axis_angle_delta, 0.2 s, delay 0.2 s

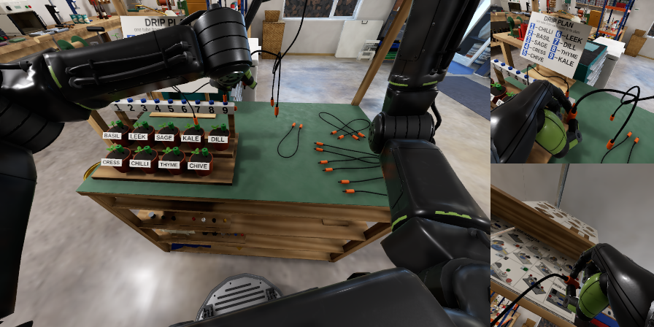R 596 -344 627, 99 -2 -16, 16 1 99, 3, tips 16 32 109, 19 55 107, 7 45 63, -10 43 56, -22 42 51. L 531 -114 316, 41 -59 -70, -85 -52 -7, 1, tips 18 -34 106, 18 -56 108, 6 -45 63, -10 -42 56, -22 -41 51. Base. Camera 101 -19 494, 65 -14 -74, -21 -98 0

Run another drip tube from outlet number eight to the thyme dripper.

right position: -1.1 -6.3 -7.5; rotation: -0.05 1.00 -0.06 8.5; gripper: 0.0; thumb: 0.1 1.3 -0.6; index: 0.2 -1.3 -1.0; middle: 0.0 0.0 0.0; ring: 0.0 0.0 0.0; little: 0.0 0.0 0.0
left position: 0.1 2.5 5.4; rotation: 0.39 -0.91 -0.16 16.3; gripper: 0.0; thumb: 0.1 -1.1 -0.5; index: 0.3 1.3 -0.7; middle: 0.0 0.0 0.0; ring: 0.0 0.0 0.0; little: 0.1 0.1 0.1
base: 0.0 0.0 0.0
